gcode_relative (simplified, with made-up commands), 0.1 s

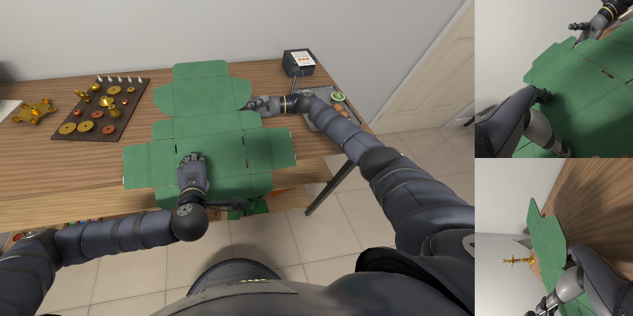R 622 -110 899, -33 91 24, 74 40 -54, 96, tips 15 -12 123, 21 106 124, 4 106 125, -13 107 122, -28 104 102. L 431 43 803, 43 -1 -90, -90 0 -43, 96, tips 15 13 123, 21 -105 124, 4 -106 125, -13 -107 122, -28 -104 102. Base. Head -10 55. Camera 121 -11 1325, 56 -10 -82, -17 -98 0

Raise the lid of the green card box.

T1 G91 G1 X-2.4 Y-0.1 Z1.2 A-0.1 B-1.0 C0.2 S96.0
T2 G91 G1 X0.4 Y-0.1 Z0.6 A-0.1 B2.7 C0.0 S96.0
